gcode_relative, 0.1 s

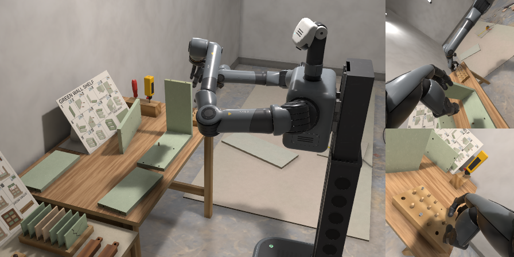R 615 -501 64, 0 -1 -100, 99 15 0, 8, tips 17 29 108, 25 63 109, 6 44 75, -13 41 66. L 540 -114 369, 26 1 -96, -3 100 0, 44, tips 16 -17 124, 26 -77 124, 6 -77 124, -15 -77 121. Base. Camera 39 1547 1092, 26 -83 -48, -96 -29 -1

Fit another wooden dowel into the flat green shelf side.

T1 G91 G1 X0.7 Y-0.1 Z-0.6 A0.0 B0.0 C0.0 S7.9
T2 G91 G1 X0.0 Y0.0 Z0.0 A0.0 B0.0 C0.0 S43.9
